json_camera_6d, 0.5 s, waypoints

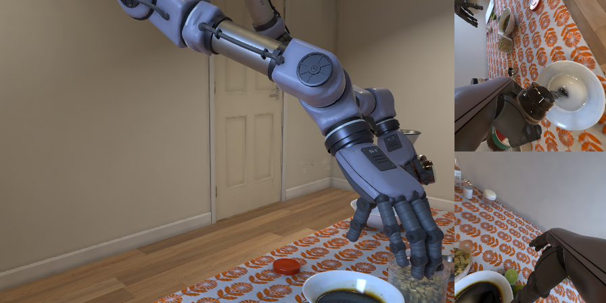R 213 126 549, 1 98 18, 55 14 -82, 96, tips 15 -12 123, 26 105 124, 5 106 125, -16 106 122, -40 102 103. L 443 85 1043, 53 78 33, 21 -50 84, 25, tips 15 -21 123, 22 -63 125, 5 -60 125, -13 -68 122, -34 -76 109. Base. Camera 380, -1 -98 -18
{"right": {"position": [0.213, 0.126, 0.549], "rotation": [0.832, -0.105, 0.545, 0.555, 0.145, -0.819], "gripper": 0.096, "thumb": [0.015, -0.012, 0.123], "index": [0.026, 0.105, 0.124], "middle": [0.005, 0.106, 0.125], "ring": [-0.016, 0.106, 0.122], "little": [-0.040, 0.102, 0.103]}, "left": {"position": [0.443, 0.085, 1.043], "rotation": [-0.821, 0.376, 0.431, 0.214, -0.496, 0.841], "gripper": 0.025, "thumb": [0.015, -0.021, 0.123], "index": [0.022, -0.063, 0.125], "middle": [0.005, -0.060, 0.125], "ring": [-0.013, -0.068, 0.122], "little": [-0.034, -0.076, 0.109]}, "base": [0.000, 0.000, 0.000]}

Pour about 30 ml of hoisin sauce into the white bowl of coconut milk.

{"right": {"position": [0.213, 0.126, 0.549], "rotation": [0.832, -0.104, 0.545, 0.554, 0.145, -0.820], "gripper": 0.096, "thumb": [0.015, -0.012, 0.123], "index": [0.026, 0.105, 0.124], "middle": [0.005, 0.106, 0.125], "ring": [-0.016, 0.106, 0.122], "little": [-0.040, 0.102, 0.103]}, "left": {"position": [0.443, 0.084, 1.043], "rotation": [-0.820, 0.377, 0.431, 0.214, -0.496, 0.842], "gripper": 0.010, "thumb": [0.017, -0.050, 0.116], "index": [0.021, -0.044, 0.119], "middle": [0.005, -0.052, 0.121], "ring": [-0.013, -0.064, 0.120], "little": [-0.034, -0.072, 0.109]}, "base": [0.000, 0.000, 0.000]}
